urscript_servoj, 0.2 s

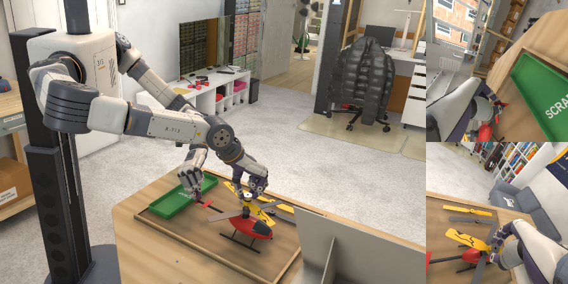R joints 101 55 -116 88 96 -37 2, 636 -293 970, 0 -1 -100, 87 49 -1, 18, tips 16 29 124, 24 61 125, 6 62 126, -10 43 56, -22 42 51. L joints 48 1 -64 83 64 -55 -65, 482 -217 893, 39 -32 -86, 47 88 -11, 0, tips 15 -41 124, 16 -53 125, 6 -45 63, -10 -43 56, -22 -42 51. Torso joints 722. Base. Camera 669 -1157 1521, -14 90 -42, 99 16 3
servoj([1.7669, 0.9576, -2.0293, 1.5288, 1.6742, -0.6446, 0.0309]) # right
rq_move(208) # right
set_thumb([0.016, 0.029, 0.124]) # right
set_index([0.024, 0.061, 0.125]) # right
set_middle([0.006, 0.062, 0.126]) # right
set_ring([-0.010, 0.043, 0.056]) # right
set_little([-0.022, 0.042, 0.051]) # right
servoj([0.8316, 0.0194, -1.1212, 1.4482, 1.1166, -0.9655, -1.1286]) # left
rq_move(255) # left
set_thumb([0.015, -0.041, 0.124]) # left
set_index([0.016, -0.053, 0.125]) # left
set_middle([0.006, -0.045, 0.063]) # left
set_ring([-0.010, -0.043, 0.056]) # left
set_little([-0.022, -0.042, 0.051]) # left
set_torso([0.722])
set_base([0.000, 0.000, 0.0000])

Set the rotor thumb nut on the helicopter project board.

servoj([1.6078, 0.9578, -1.7880, 1.4023, 1.9067, -0.8011, -0.4779]) # right
rq_move(248) # right
set_thumb([0.014, 0.041, 0.121]) # right
set_index([0.023, 0.057, 0.124]) # right
set_middle([0.006, 0.057, 0.123]) # right
servoj([0.8364, 0.0202, -1.1186, 1.4552, 1.1181, -0.9727, -1.1214]) # left
set_thumb([0.017, -0.052, 0.120]) # left
set_index([0.019, -0.040, 0.121]) # left
set_little([-0.021, -0.042, 0.051]) # left
set_torso([0.718])
set_base([0.000, 0.000, -0.0001])
